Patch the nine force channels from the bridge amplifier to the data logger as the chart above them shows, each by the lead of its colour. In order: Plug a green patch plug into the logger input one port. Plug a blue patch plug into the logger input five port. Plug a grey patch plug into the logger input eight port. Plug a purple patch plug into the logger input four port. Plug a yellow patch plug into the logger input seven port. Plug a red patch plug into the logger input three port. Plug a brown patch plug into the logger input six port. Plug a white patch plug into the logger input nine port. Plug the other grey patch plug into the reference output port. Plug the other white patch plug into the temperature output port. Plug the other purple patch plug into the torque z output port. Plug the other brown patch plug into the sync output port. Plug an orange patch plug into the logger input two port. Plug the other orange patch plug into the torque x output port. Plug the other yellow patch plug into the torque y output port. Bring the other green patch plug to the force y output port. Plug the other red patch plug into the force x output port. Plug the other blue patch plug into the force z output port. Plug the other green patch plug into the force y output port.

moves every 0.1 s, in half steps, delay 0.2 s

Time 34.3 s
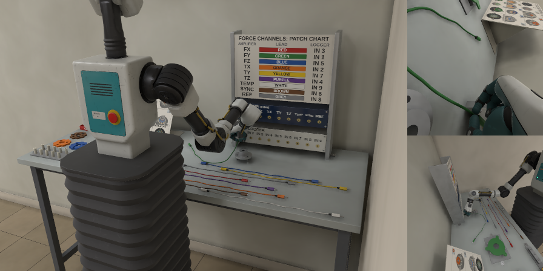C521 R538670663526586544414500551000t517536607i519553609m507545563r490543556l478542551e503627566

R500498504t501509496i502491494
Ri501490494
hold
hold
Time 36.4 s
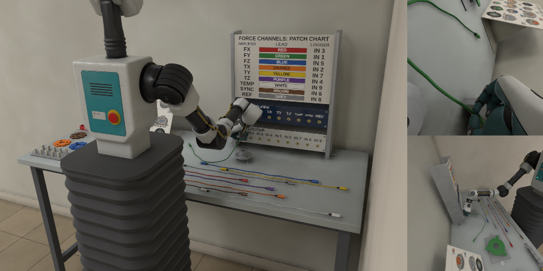C521 R539670666527585546414500551000t517537606i519552609m506545563r489543556l478542551e504625569

R496496496t501507497i502493495
Rt501506498i501494496
Rt501507497i501493495
hold
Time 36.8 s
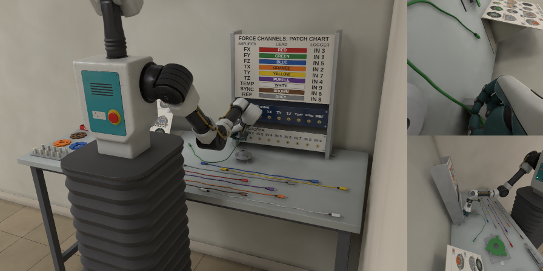C521 R539669666527585546414500551000t517536607i520552609m506545563r489543556l478542551e504626568

R498496502t501502498i500500497m500499504r500498503l500499501
R500496504t501496501i499508499m500499509r500498507l501498505
R498496504t501493501i498512499m500501508r500498506l501498507
Rt500492502i498511500m500500506l501499506
Rt500496500i498505500m500500504r500500502l500500504
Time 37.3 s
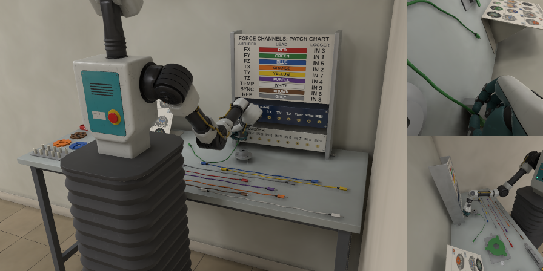C521 R539669666527585546414500551001t517535607i519557608m506543569r490541561l478540554e504625569

R498496502t500499499i499501500r500500502
Rr500500502l500500503
R498490498r500500502
R497480492
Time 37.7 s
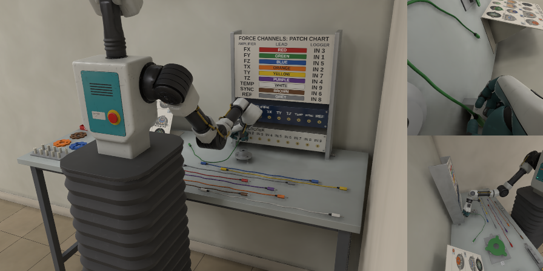C521 R539670666527585546414500551010t517529607i517565608m506544574r490541564l479539559e504625569

R500466482r500499501
R505458471
R524450458l500500499
R545446444
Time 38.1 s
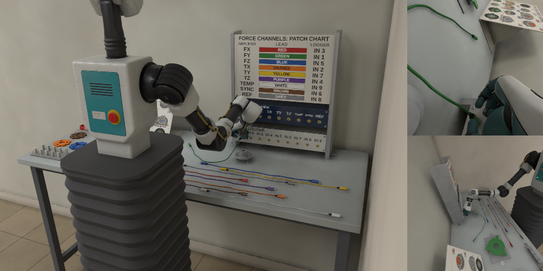C521 R539666664527585546414500551010t518529606i517565608m506544574r490540566l479539561e504626567

R566448432
R576456429
R582466426
R583472424500502502500
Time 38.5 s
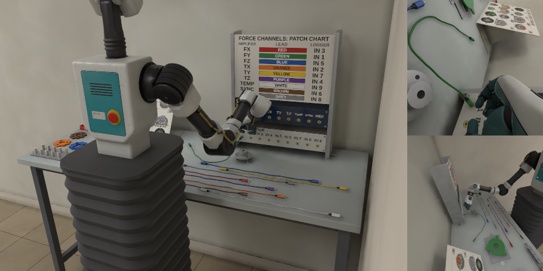C521 R549656653527585546414500551010t518529606i517565608m506544574r490540566l478539560e511628560

R581480420498506502500
R579486419498510502500
R577492419498516504500
R575498415499524506500
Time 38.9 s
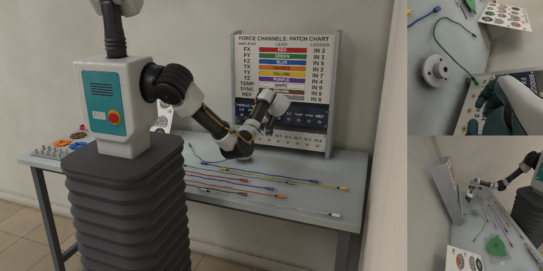C521 R566652638527585545415500553010t518529606i517565608m506544574r490540566l478539560e526625547

R567502418499530508500
R559504424497536508500
R550506433497538508500
R541506442497538508500
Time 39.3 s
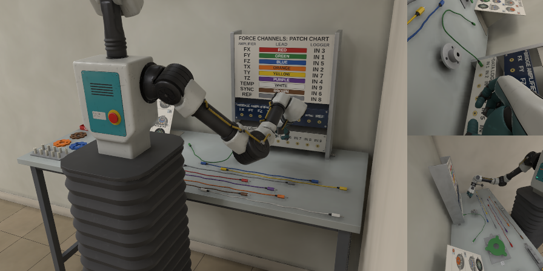C521 R580652621530587539425497566010t518529606i517565608m506544574r490540566l478539560e536621530

R534508449497538508500
R530508453497540510500
R528510457497540510500
R524508460497540508500
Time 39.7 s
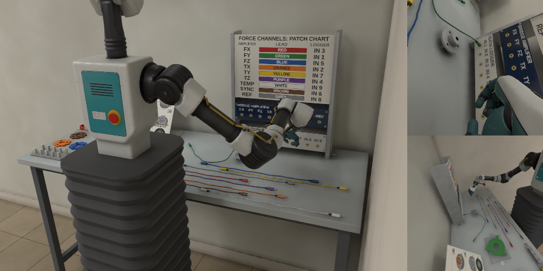C521 R590655609533590527448494585010t518529606i517565608m506544574r490540566l478539560e540617514

R523510462497540508500
R519510464497538508500
R519512466497538508500
R519512466497540508500
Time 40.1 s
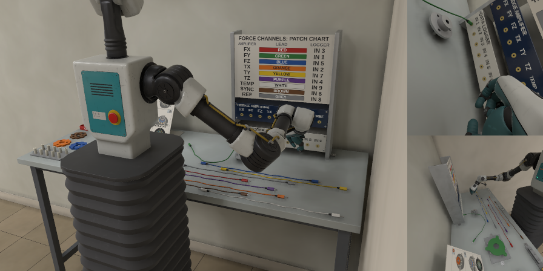C521 R595657600533593516473493596010t518529606i517565608m506544574r490540566l478539560e540615506

R517512466495540511500
R517512466495540511500
R515514468497538508500
R515518467497538508500
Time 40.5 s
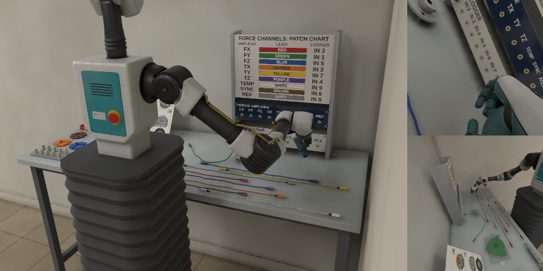C521 R599660593529596505500495600010t518529606i517565608m506544574r490540566l478539560e540614502

R515520467497538508500
R515524465495540509500
R515534465497534508500
R515546463497528506500
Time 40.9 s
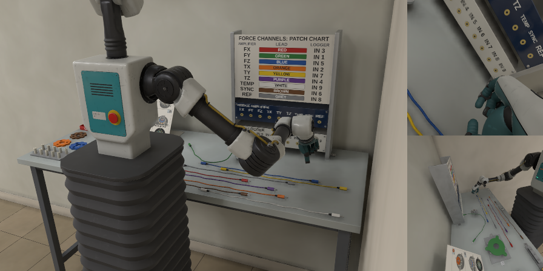C521 R601664587524597497523497597010t518529606i517565608m506544574r490540566l478539560e538615501

R511548471498518504500
R504544482
R499528492
R498512496
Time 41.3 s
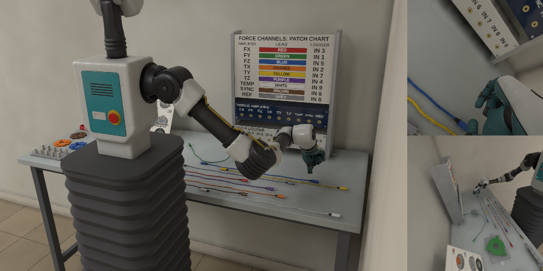C521 R604673581519598492539500592010t518529606i517565608m506544574r490540566l478539560e536618500

hold
hold
R496508500500504498500
R492518501500508498500
R492530501500508500500
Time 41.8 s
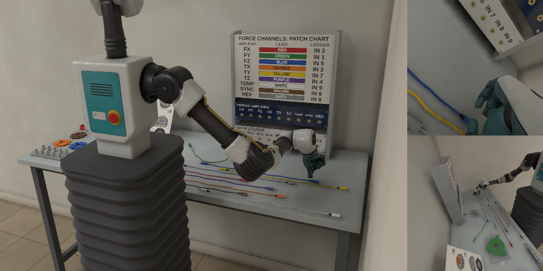C521 R604676580519598492539500592010t518529606i517565608m506544574r490540566l478539560e534620501

R496532500
R496528500500502500500
R498516502
R498506502
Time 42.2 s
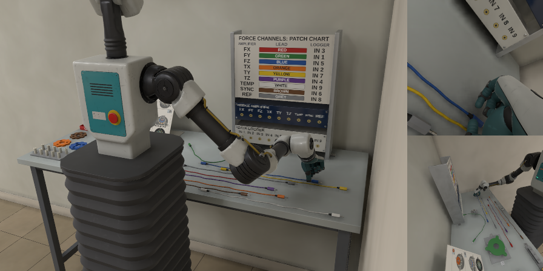C521 R603682580518598491543500590010t518529606i517565608m506544574r490540566l478539560e532623503

hold
hold
Rt500505500i501495500
hold
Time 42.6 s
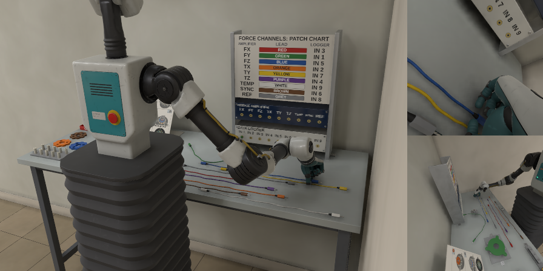C521 R603684580519598491544500590010t517529606i517565608m506544574r490540566l478539560e530624505

Ri500495500
Ri500495500
Ri500495500
Rt500502500i500495500
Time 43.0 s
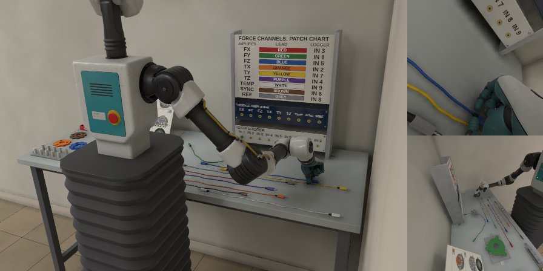C521 R603684580519598491544500590003t517533606i518559608m506544574r490540566l478539560e531624505

Rt500503500i500495500
Rt500504500i500495500
Ri501495499
Rt501501499i501498499
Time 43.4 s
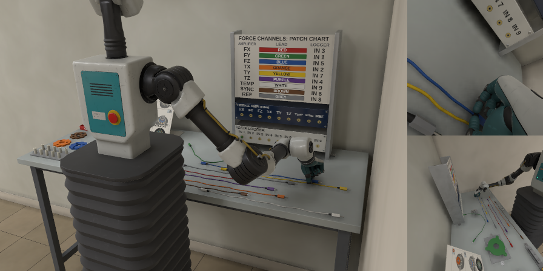C521 R604684580519598491544500590000t517535606i519554608m506544574r490540566l478539560e531624505

Rt501504497i501495497m500500498r500501498l501500498
Rt501508496i501492496m500500497r500500497l501500497
Ri501492495m500500497
Rm500500497r500500497l501500497
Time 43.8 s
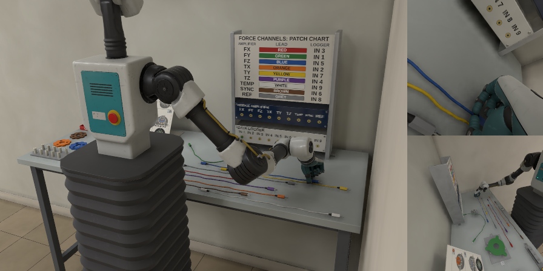C521 R604684580519598491544500590000t517536606i519552608m506544572r490540564l479539558e530624505

Rm500500497r500500497
Rm500500497l500500498
Rm500500497r500500497l500500498
hold
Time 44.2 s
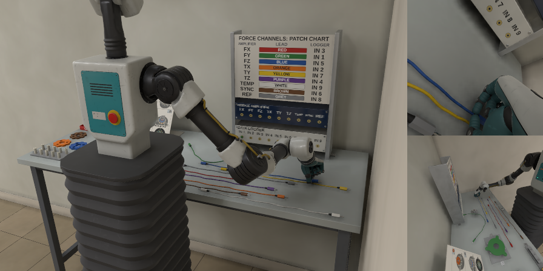C521 R604684580519598491544500590000t517536606i519552608m506544569r490540561l479539555e530624505

R496496498m500500497r500501497l500501498
R496486500
R494472505498498500500i501493496m500500497r500501498l500501498
R489456515498494498500t501505498i501495497
R480450524498486496500t501503499i501496498m500501499r500502499l500501499
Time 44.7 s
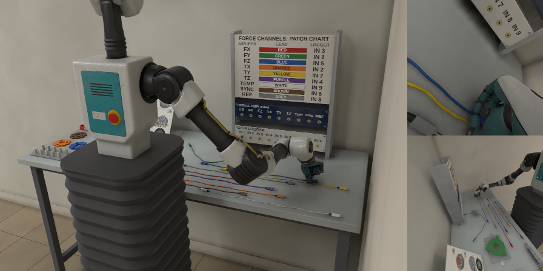C521 R603683580519598491544500590000t517536606i519552608m506544565r490541558l478540553e531624504

R475454534495476494500
R471460539495468492500m500500501r500501501l500500501
R472468543495462492500
R472476541493460493500
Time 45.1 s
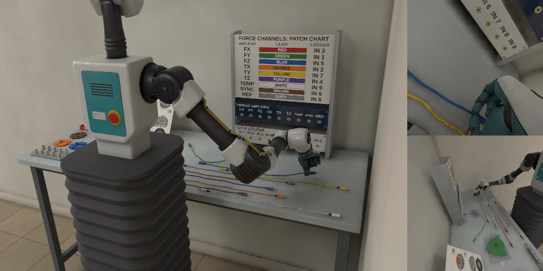C521 R601676584522597491536501593000t517536606i519552608m507545563r490542556l478541551e532622503

R472480541493460493500
R472484541493460491500
R472486541495460490500
R474488541495460492500
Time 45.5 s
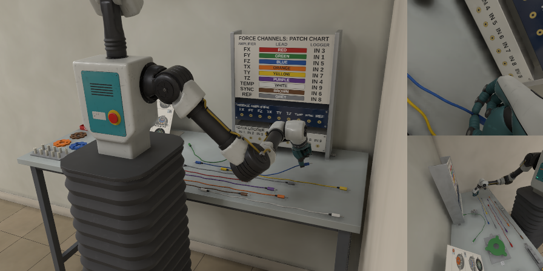C521 R596671592529595493510504599000t517536606i519552608m507544564r490542558l478541552e533623508

R473490539493460493500
R473490539493460493500
R473492539493460493500
R475492538495462492500
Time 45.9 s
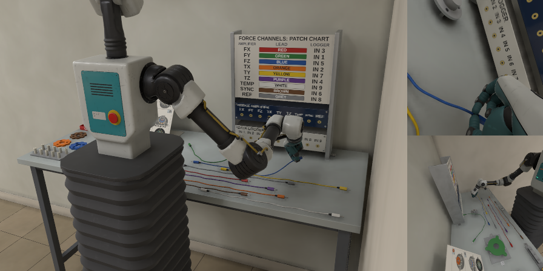C521 R591669600536593499484508598000t517536606i519552608m507544564r490542558l478541553e532625515

R474494541495460490500
R474496543493460491500
R476496542493460491500
R476498542493462493500
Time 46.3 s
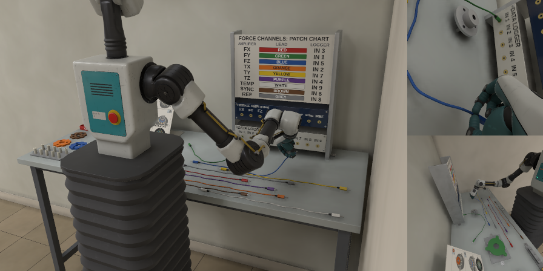C521 R587668608541591505458513590000t517536606i519552608m507544564r490542558l478541553e530627524

R476500544495460492500
R476500548495460492500
R476502550493460491500
R477504556493460491500
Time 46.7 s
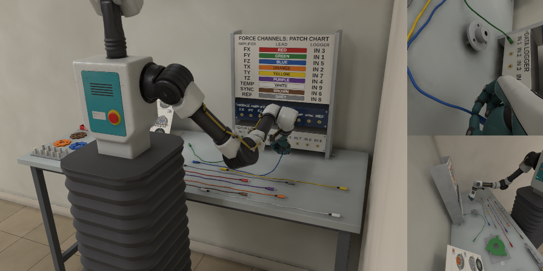C521 R582668617544589513437520575000t517536606i519552608m507544564r490542558l478541553e527627535

R482510566493462491500
R488514569495468492500t501505498
R494516565497478494500i501494497r500500499
R499516552t501506497i501494496m500501499l501501499
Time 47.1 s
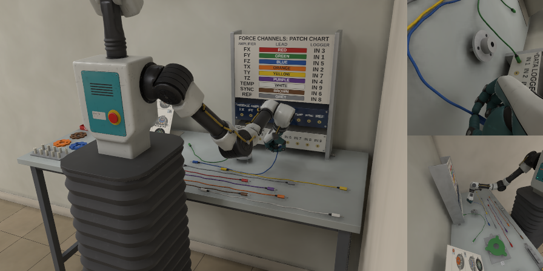C521 R579670629544587521421527555000t517536606i519552608m507544564r490542558l478541553e524624551

R503510536500496498500t501507497i501493496r499501499
R502506522t501508496i501492495l500501499
R501500510500500500500m500500499r500501499
Rt501506498i501494497l500500499
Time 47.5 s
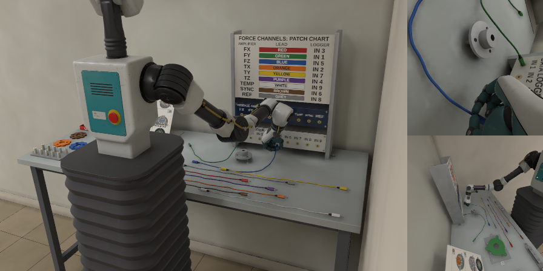C521 R579674640544587524416530545000t517536606i519552608m507545564r490543557l479542552e523615566

Rt501504498i501496497
Rm500500501r500499501l501499501
hold
Ri501495497m500499502
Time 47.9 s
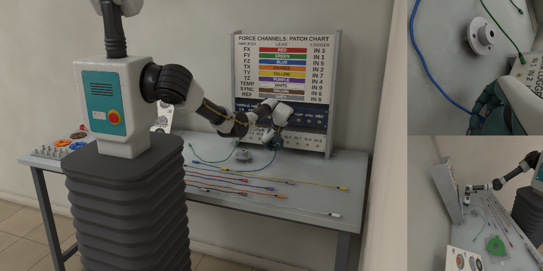C521 R579674641544587524416530545000t517536606i519552609m507545563r490543556l478542551e523614567

R498496500
R501496506500498500500
R503494510500496500500
R503494512
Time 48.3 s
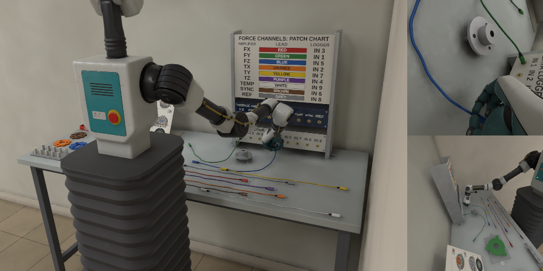C521 R579675642544587524416530545000t517536606i519553608m507544565r490542557l479541552e524613568

R501496508
R501494506
R502494504
R504492504
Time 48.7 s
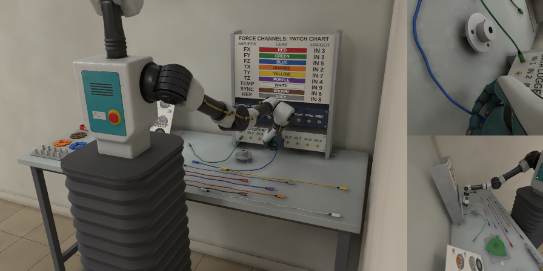C521 R580675644543587525415530544000t517536606i519553608m507544565r490542557l479541552e524609571

R500494502
R496488498504498498500
R488482497508498495500r500500501
R488478495510498495500t500505498i501494497
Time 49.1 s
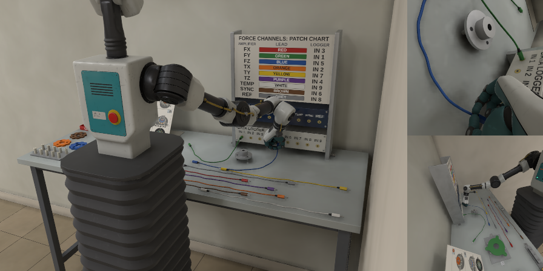C521 R581674645543587525415530544000t518536606i519553609m507544565r490542557l479541552e525605573

R490480497510496495500t500506498i501493496m500501499r500501499
R492482499510496495500t500507497l500501499
R492484501510496495500t500506498i501494496m500501498
R494484501510498495500t500505498i501495496m500500499
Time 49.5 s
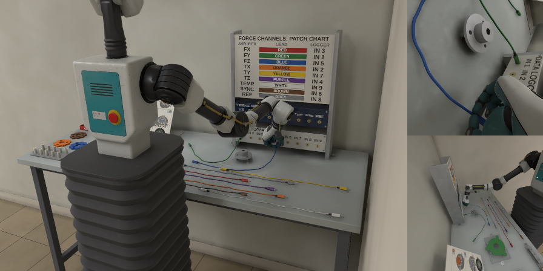C521 R580671644545584531415530544000t518536606i519553609m507545564r490543557l479541552e524614567

R494486503508498495500i501494496m500500501
R496490502t500506497m500500501
R498496502t501507497i502492495
R500498502t501508497m500500499
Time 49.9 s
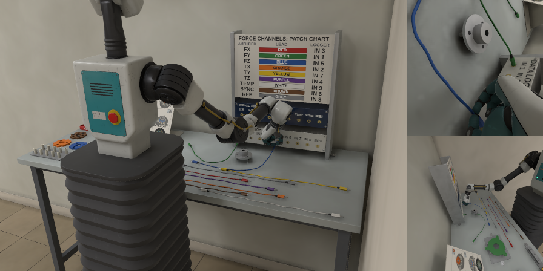C521 R579669645547580536415530544000t518536607i519553609m507545564r490543557l478542551e523618563

R500498504t501509496i502491494
Rr499500499
R498496502i500491494
hold
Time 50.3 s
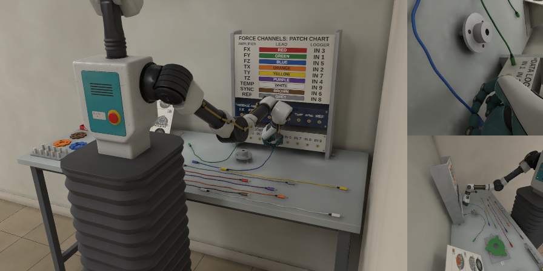C521 R579669645547580536415530544000t519537606i521553609m507545563r490543557l478542551e523617564

hold
hold
R501494506
R503494510
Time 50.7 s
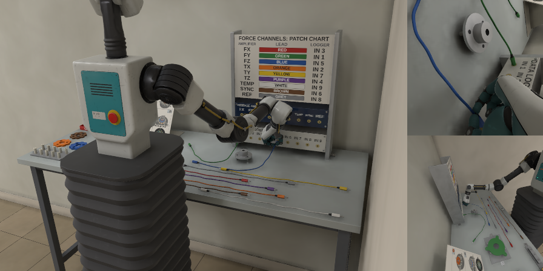C521 R579670645547580536415530544000t518537606i519553609m507545563r489543556l478542551e523617564

R503492516
R503492516
R504490520
R506490522
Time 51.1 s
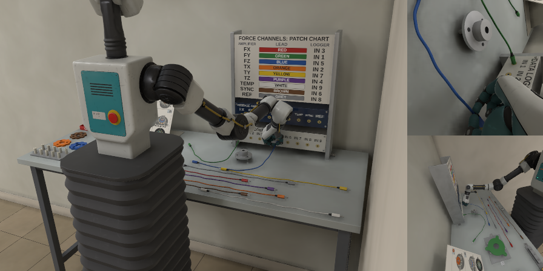C521 R580670646547581536415530544000t519537606i519553609m507545563r489543556l478542551e523616566

hold
R503492514
hold
hold
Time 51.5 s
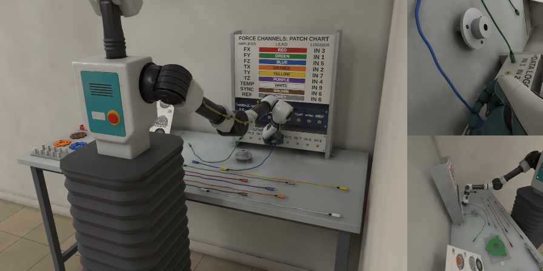C521 R580670647547581536415530544000t519536606i519553608m507545563r489543556l478542551e524613568

R501492506
R498492500
R495494494
R493494493
hold
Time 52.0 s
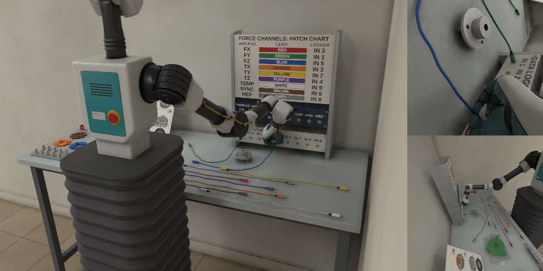C521 R580670647547580536415530544000t518536606i519553609m507545563r489543556l478542551e523614567

Rt500506497i501493496
Rt501507496i502492495
Rt501508496i502491494
Rt501509496
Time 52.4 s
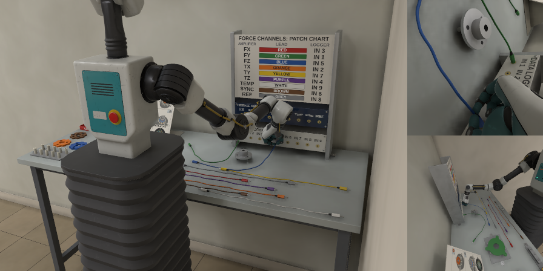C521 R580670647547580536415530544000t518536607i519553609m507545563r489543556l478542551e523616566

R496498496
R498498500t500503498i498497496m500499504r501498502l500499501
R498498502t500497499i497506498m500498508r500499504l501499504
R498496502t500493500i497512499m500500507r500498508l501498505
